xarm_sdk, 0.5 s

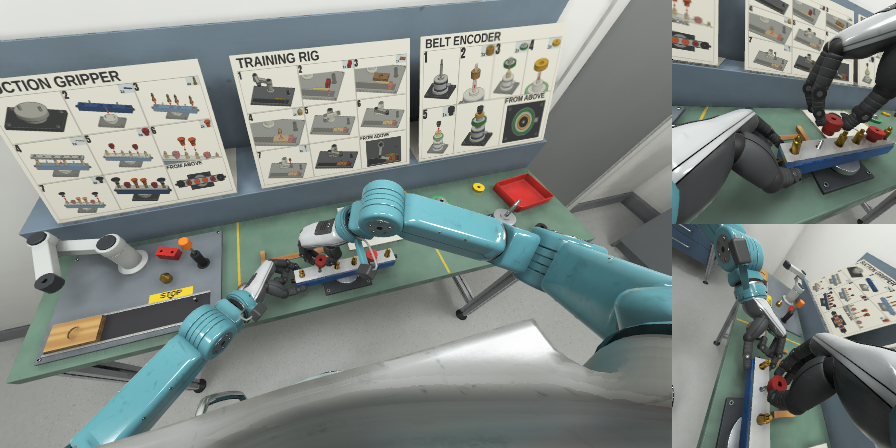R 369 -50 114, 0 0 -100, 52 86 0, 20, tips 15 28 124, 22 63 126, 4 63 125. L 367 4 45, 0 -79 -62, -100 -1 0, 17, tips 15 -25 124, 14 -69 125, 6 -45 63. Base. Head -14 54. Camera 106 -18 615, 56 -14 -81, -25 -97 0
right.set_servo_cartesian([368.9, -50.1, 114.0, -179.9, 0.0, 148.9])
right.set_gripper_position(174)
right.move_thumb(15.0, 28.3, 123.9)
right.move_index(21.8, 63.1, 125.6)
right.move_middle(3.7, 62.7, 125.1)
left.set_servo_cartesian([367.2, 4.0, 45.2, 179.7, -52.0, -89.4])
left.set_gripper_position(147)
left.move_thumb(14.9, -25.5, 123.9)
left.move_index(14.4, -69.4, 125.2)
left.move_middle(6.4, -44.8, 62.7)
base.move(0.0, 0.0, 0.0)
head.move(-14.3, 54.4)

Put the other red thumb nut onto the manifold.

right.set_servo_cartesian([367.9, -48.2, 108.1, -180.0, 0.0, 149.0])
right.set_gripper_position(44)
right.move_thumb(16.2, 41.2, 120.3)
right.move_index(21.0, 53.7, 122.8)
right.move_middle(4.0, 58.9, 123.6)
left.set_servo_cartesian([367.0, 4.2, 45.1, 179.6, -52.0, -89.4])
left.set_gripper_position(11)
left.move_thumb(17.7, -60.6, 109.9)
left.move_index(21.0, -33.1, 109.4)
left.move_middle(6.4, -44.9, 62.7)
base.move(0.1, 0.0, 0.0)
